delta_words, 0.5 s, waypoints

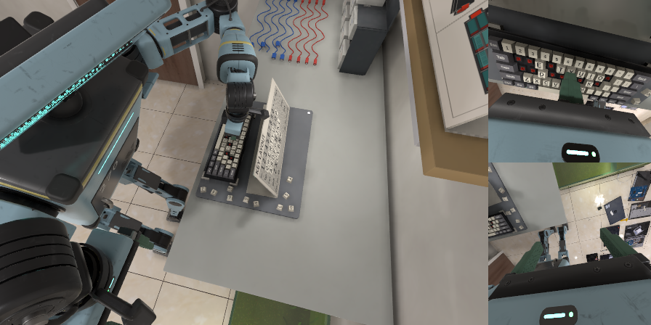R -188 435 17, 0 100 0, -24 0 -97, 110. L -46 721 491, -12 99 3, -23 0 -97, 0. Base. Camera 770, -1 88 47, 100 1 0

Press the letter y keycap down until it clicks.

R right 0 L down 10 B500500500
